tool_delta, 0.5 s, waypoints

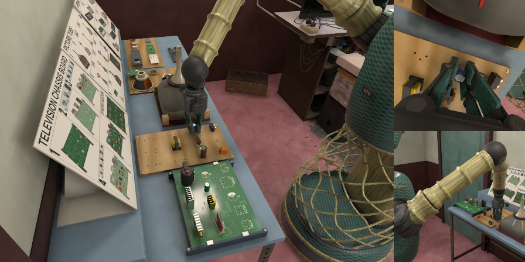R -1 627 754, -1 100 0, 96 1 28, 15. Camera 658, 1 65 76, 100 -2 0

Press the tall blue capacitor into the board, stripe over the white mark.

R452494447500500462485
